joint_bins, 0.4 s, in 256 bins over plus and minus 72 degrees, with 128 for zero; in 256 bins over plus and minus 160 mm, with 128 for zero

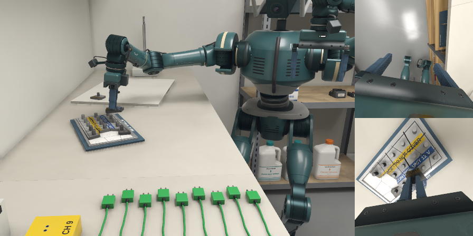R joints 74 61 -51 72 -114 109 76, 502 -512 82, 3 -13 -99, -96 -29 1, 11. L joints 126 27 -105 81 -59 97 -128, 481 129 226, 0 0 -100, 0 -100 0, 110. Torso joints 246. Base. Camera 1433 73 391, -89 -33 -31, -35 94 0

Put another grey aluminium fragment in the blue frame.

140 102 120 92 118 117 99 1 128 128 128 128 128 128 128 255 128 128 128 128
